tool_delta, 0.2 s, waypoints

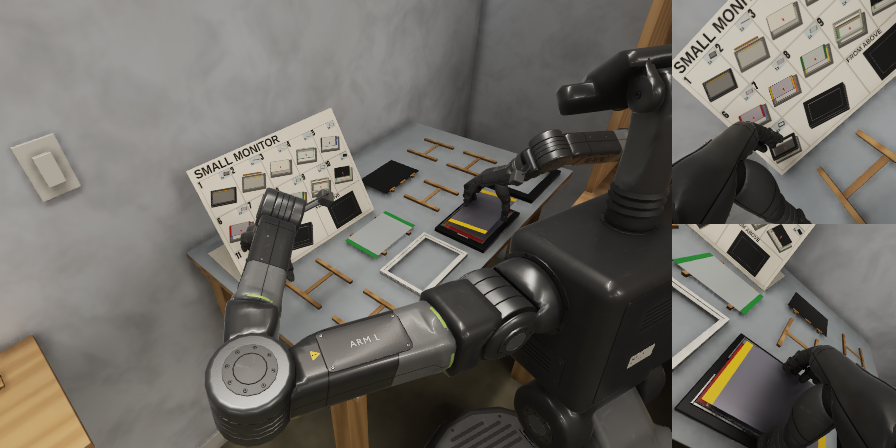R 337 653 860, -1 100 1, -72 -1 69, 87, tips 15 -3 124, 21 98 126, 4 101 125, -12 94 122, -28 95 107. L -168 603 653, 0 100 0, 58 0 -82, 96, tips 15 12 123, 21 -106 124, 4 -106 125, -13 -107 122, -28 -104 102. Base. Camera 706, -4 62 79, 100 7 0

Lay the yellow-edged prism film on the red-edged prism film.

R502499504500500500485t500504501i500500501m500497500r500500500l500500500 L500500500500500500500t500500500i500500500m500500500r500500500 B500500500
